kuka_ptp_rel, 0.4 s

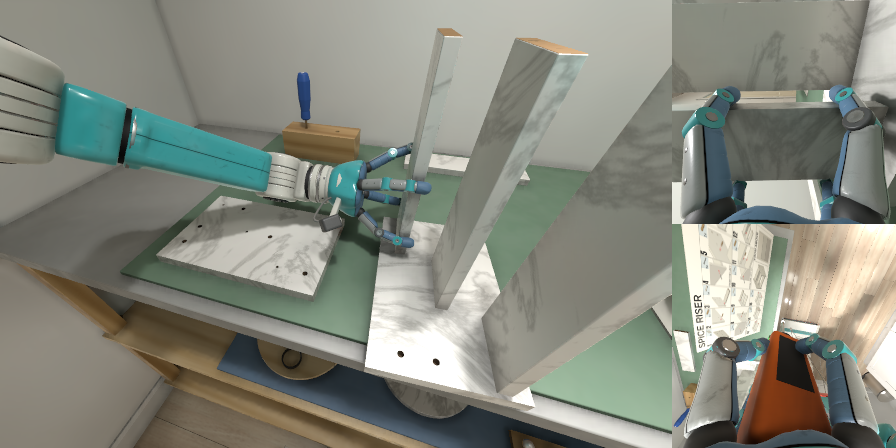R joints 47 128 -30 105 -53 102 43, 261 -521 485, 1 1 -100, -82 57 0, 38, tips 0 -28 121, 26 0 122, 0 23 122, -26 0 122. L joints 52 26 -82 55 9 52 92, 486 -5 109, 4 -100 -1, -69 -2 -72, 126, tips 0 67 123, 66 0 123, 0 -77 121, -75 0 123. Torso joints 566. Base. Head 16 41. Camera 157 23 327, 72 20 -66, 27 -96 0

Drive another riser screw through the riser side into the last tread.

R: GRIP(23.1)
L: PTP_REL {A1 -0.01, A2 0.02, A3 0.00, A4 0.05, A5 0.00, A6 -0.02, A7 -0.01}
L: GRIP(102.5)
L: SET_thumb({thumb_x 0.0, thumb_y -49.4, thumb_z -3.7})
L: SET_index({index_x -72.5, index_y 0.0, index_z -20.7})
L: SET_middle({middle_x 0.0, middle_y 77.6, middle_z -8.1})
L: SET_ring({ring_x 77.5, ring_y 0.0, ring_z -10.2})
